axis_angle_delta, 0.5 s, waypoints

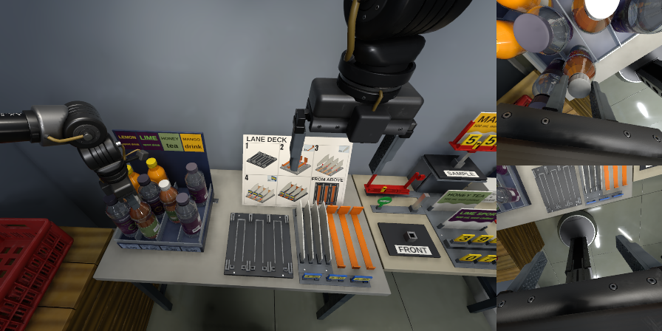R 370 -113 537, 0 0 -100, 0 -100 0, 110. L 506 376 201, 0 0 -100, -76 -65 0, 34. Camera 130 4 782, 68 3 -73, 5 -100 0

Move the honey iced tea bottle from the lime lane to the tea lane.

right position: 0.0 0.0 0.0
left position: 0.0 -0.6 7.0; rotation: 0.00 0.02 1.00 12.0; gripper: 2.8
